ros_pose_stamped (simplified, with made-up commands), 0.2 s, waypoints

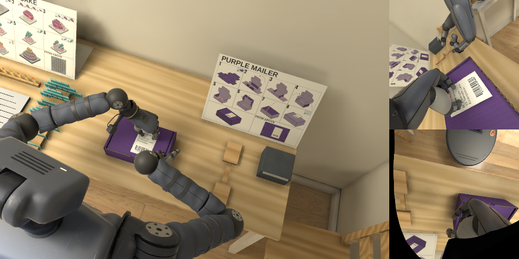R 429 -159 139, 83 -36 -43, -33 31 -89, 14, tips 15 26 125, 15 67 126, 7 44 74, -9 40 66, -22 39 60. L 488 -32 87, 1 -1 -100, -3 100 -1, 17, tips 14 -25 124, 14 -70 125, 6 -43 74, -10 -40 66, -21 -39 59. Base. Camera -7 -277 1265, 44 6 -89, 31 -95 9
right_pose: {position: {x: 0.4292, y: -0.1590, z: 0.1386}, orientation: {x: -0.407, y: 0.741, z: -0.424, w: 0.325}}
right_gripper: {position: 0.0144}
right_thumb: {thumb_x: 0.0149, thumb_y: 0.0262, thumb_z: 0.1246}
right_index: {index_x: 0.0153, index_y: 0.0672, index_z: 0.1258}
right_middle: {middle_x: 0.0066, middle_y: 0.0440, middle_z: 0.0744}
right_ring: {ring_x: -0.0095, ring_y: 0.0404, ring_z: 0.0660}
right_little: {little_x: -0.0217, little_y: 0.0387, little_z: 0.0599}
left_pose: {position: {x: 0.4880, y: -0.0317, z: 0.0872}, orientation: {x: -0.014, y: 1.000, z: -0.004, w: 0.003}}
left_gripper: {position: 0.0171}
left_thumb: {thumb_x: 0.0141, thumb_y: -0.0246, thumb_z: 0.1238}
left_index: {index_x: 0.0143, index_y: -0.0700, index_z: 0.1253}
left_middle: {middle_x: 0.0063, middle_y: -0.0435, middle_z: 0.0744}
left_ring: {ring_x: -0.0098, ring_y: -0.0403, ring_z: 0.0664}
left_little: {little_x: -0.0209, little_y: -0.0390, little_z: 0.0592}
base: {forward: 0.0000, left: 0.0000, turn_left: 0.000}

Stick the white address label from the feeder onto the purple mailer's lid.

right_pose: {position: {x: 0.4546, y: -0.2133, z: 0.1586}, orientation: {x: -0.358, y: 0.781, z: -0.385, w: 0.337}}
right_gripper: {position: 0.0264}
right_thumb: {thumb_x: 0.0149, thumb_y: 0.0162, thumb_z: 0.1246}
right_index: {index_x: 0.0153, index_y: 0.0782, index_z: 0.1258}
right_ring: {ring_x: -0.0095, ring_y: 0.0395, ring_z: 0.0654}
right_little: {little_x: -0.0215, little_y: 0.0387, little_z: 0.0600}
left_pose: {position: {x: 0.4595, y: -0.0309, z: 0.0821}, orientation: {x: -0.014, y: 1.000, z: -0.004, w: 0.000}}
left_gripper: {position: 0.0178}
left_thumb: {thumb_x: 0.0143, thumb_y: -0.0250, thumb_z: 0.1235}
left_index: {index_x: 0.0142, index_y: -0.0706, index_z: 0.1255}
left_middle: {middle_x: 0.0062, middle_y: -0.0435, middle_z: 0.0745}
left_ring: {ring_x: -0.0099, ring_y: -0.0404, ring_z: 0.0666}
left_little: {little_x: -0.0209, little_y: -0.0389, little_z: 0.0585}
base: {forward: 0.0006, left: 0.0000, turn_left: 0.000}
